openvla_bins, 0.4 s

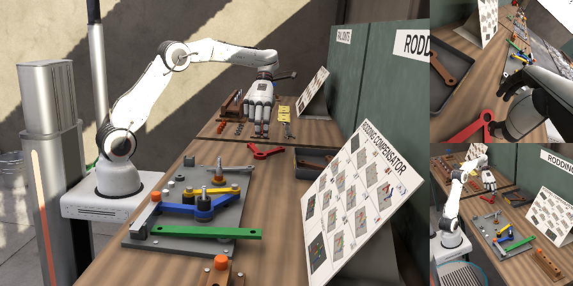R 192 -50 1380, -1 96 28, -30 27 -92, 63, tips 21 24 177, 34 109 178, 9 108 178, -14 57 93, -30 56 85. Base. Camera 1341, 2 -95 -31

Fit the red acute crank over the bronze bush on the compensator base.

123 170 144 128 132 128 117 128 128 128 128 128 128 128 128 128 128 128 128 128 128 128 128 128 128
